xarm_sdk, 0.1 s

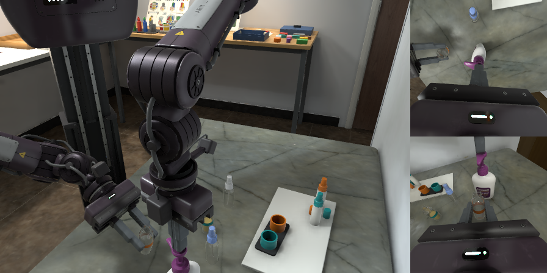R 437 -1 95, 79 39 -48, 41 -91 -5, 27. L 545 29 171, 0 0 -100, 93 37 0, 0. Base. Camera 898 -110 573, -77 42 -47, 48 88 -1
right.set_servo_cartesian([436.6, -1.0, 94.6, -173.6, -61.2, 18.8])
right.set_gripper_position(206)
left.set_servo_cartesian([544.8, 28.5, 170.9, 180.0, -0.2, 111.4])
left.set_gripper_position(0)
base.move(0.0, 0.0, 0.0)

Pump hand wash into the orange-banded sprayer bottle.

right.set_servo_cartesian([436.6, -1.0, 94.6, -173.8, -61.3, 19.1])
right.set_gripper_position(130)
left.set_servo_cartesian([544.8, 28.6, 170.9, 180.0, -0.2, 111.4])
left.set_gripper_position(3)
base.move(0.0, 0.1, 0.0)
